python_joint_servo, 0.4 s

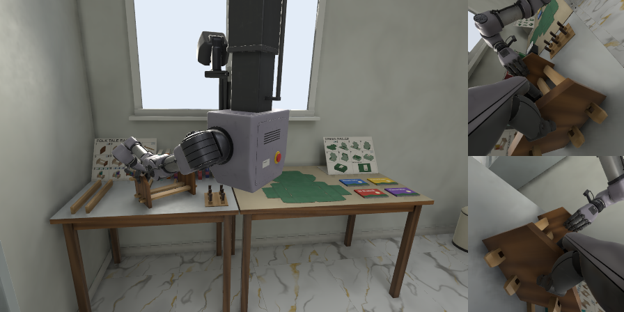R joints 29 14 95 46 -89 -83, 618 -271 905, 50 -8 -86, 11 99 -2, 12, tips 15 32 124, 22 60 126, 5 58 126, -11 55 122, -30 54 109. L joints 60 -15 42 32 -89 -105, 679 -7 911, 37 -14 -92, 39 92 2, 12, tips 15 -29 125, 21 -56 125, 5 -55 125, -11 -53 121, -29 -53 109. Torso joints 419. Base. Camera -451 766 1438, 54 -79 -28, -82 -57 2
right.servo_j([0.504, 0.246, 1.655, 0.809, -1.561, -1.449])
right.gripper.move(0.012)
right.move_thumb(0.015, 0.032, 0.124)
right.move_index(0.022, 0.060, 0.126)
right.move_middle(0.005, 0.058, 0.126)
right.move_ring(-0.011, 0.055, 0.122)
right.move_little(-0.030, 0.054, 0.109)
left.servo_j([1.040, -0.270, 0.735, 0.554, -1.548, -1.840])
left.gripper.move(0.012)
left.move_thumb(0.015, -0.029, 0.125)
left.move_index(0.021, -0.056, 0.125)
left.move_middle(0.005, -0.055, 0.125)
left.move_ring(-0.011, -0.053, 0.121)
left.move_little(-0.029, -0.053, 0.109)
torso.move(0.419)
base.move(0.000, 0.000, 0.000)

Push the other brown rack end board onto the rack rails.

right.servo_j([0.501, 0.229, 1.656, 0.792, -1.557, -1.454])
right.gripper.move(0.000)
right.move_thumb(0.017, 0.063, 0.111)
right.move_index(0.021, 0.042, 0.118)
right.move_middle(0.005, 0.050, 0.121)
right.move_ring(-0.010, 0.048, 0.119)
right.move_little(-0.029, 0.054, 0.109)
left.servo_j([1.023, -0.278, 0.745, 0.533, -1.545, -1.841])
left.gripper.move(0.000)
left.move_thumb(0.020, -0.059, 0.113)
left.move_index(0.020, -0.038, 0.117)
left.move_middle(0.005, -0.046, 0.121)
left.move_ring(-0.011, -0.049, 0.119)
